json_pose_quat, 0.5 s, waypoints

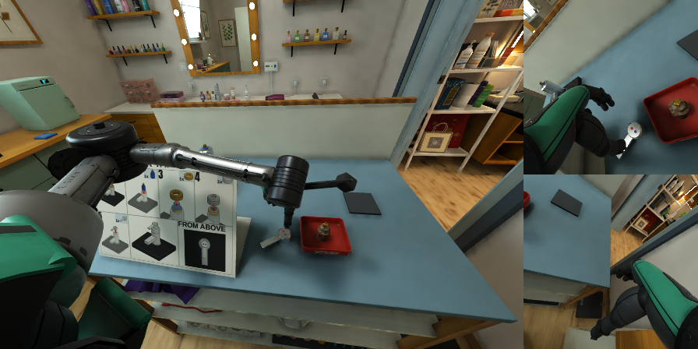R 380 -311 120, -1 -1 -100, 100 -1 -1, 96, tips 15 -12 123, 21 106 124, 4 106 125, -13 107 122, -28 104 102. L 441 141 121, 1 1 -100, -87 -48 -1, 63, tips 15 -7 124, 24 -86 125, 7 -85 125, -10 -40 66, -22 -39 59. Base. Head 27 32. Camera 150 40 487, 69 39 -62, 45 -89 -5
{"right": {"position": [0.380, -0.311, 0.120], "rotation": [0.002, -0.710, -0.705, 0.008], "gripper": 0.096, "thumb": [0.015, -0.012, 0.123], "index": [0.021, 0.106, 0.124], "middle": [0.004, 0.106, 0.125], "ring": [-0.013, 0.107, 0.122], "little": [-0.028, 0.104, 0.102]}, "left": {"position": [0.441, 0.141, 0.121], "rotation": [0.004, -0.862, 0.508, -0.001], "gripper": 0.063, "thumb": [0.015, -0.007, 0.124], "index": [0.024, -0.086, 0.125], "middle": [0.007, -0.085, 0.125], "ring": [-0.010, -0.040, 0.066], "little": [-0.022, -0.039, 0.059]}, "base": [0.000, 0.000, 0.000], "head": [0.471, 0.559]}

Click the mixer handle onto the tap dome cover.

{"right": {"position": [0.380, -0.310, 0.121], "rotation": [0.001, -0.710, -0.705, 0.008]}, "left": {"position": [0.440, 0.140, 0.051], "rotation": [-0.001, -0.842, 0.540, -0.004], "gripper": 0.064, "index": [0.025, -0.085, 0.125], "middle": [0.007, -0.086, 0.125], "little": [-0.021, -0.039, 0.060]}}
